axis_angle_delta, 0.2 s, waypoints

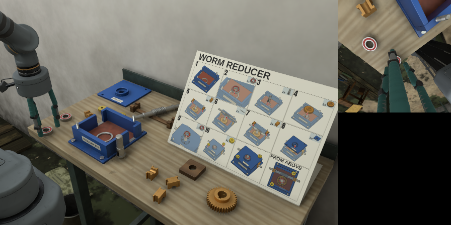R 311 258 27, 2 1 -100, 4 -100 -1, 59. Camera -104 -605 629, 65 53 -54, 62 -78 -1

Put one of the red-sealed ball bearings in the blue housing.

position: 0.0 0.0 -0.8; rotation: -0.61 0.80 0.00 1.2
